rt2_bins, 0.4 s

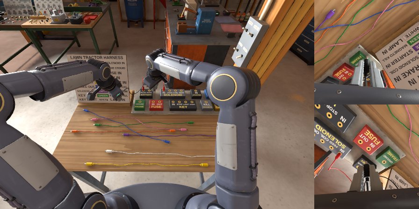R 611 17 187, 31 7 -95, -70 69 -17, 11. L 537 196 189, 31 -8 -95, 70 69 17, 11. Base. Head 0 49. Camera 52 1 691, 66 0 -75, 0 -100 0

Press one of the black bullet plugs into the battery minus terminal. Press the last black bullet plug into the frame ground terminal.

0 198 146 124 175 106 99 255 181 82 124 81 106 157 255 128 128 128 128 128
